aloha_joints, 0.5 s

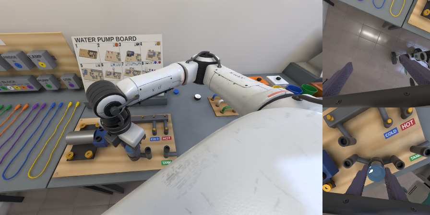R joints 78 23 -83 119 -98 97 160, 332 -45 87, 0 0 -100, -91 -42 0, 43. L joints 143 85 -115 112 -74 114 -150, 330 430 270, 0 0 -100, 0 -100 0, 128. Torso joints 395. Base. Head -34 49. Camera 135 -44 511, 54 -37 -76, -56 -83 0
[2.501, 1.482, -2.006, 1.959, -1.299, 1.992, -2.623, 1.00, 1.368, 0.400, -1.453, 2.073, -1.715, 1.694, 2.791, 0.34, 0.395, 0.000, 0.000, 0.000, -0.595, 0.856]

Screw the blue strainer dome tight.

[2.500, 1.482, -2.007, 1.959, -1.300, 1.991, -2.623, 1.00, 1.364, 0.399, -1.447, 2.073, -1.716, 1.700, 2.890, 0.45, 0.395, 0.000, 0.000, 0.000, -0.594, 0.856]
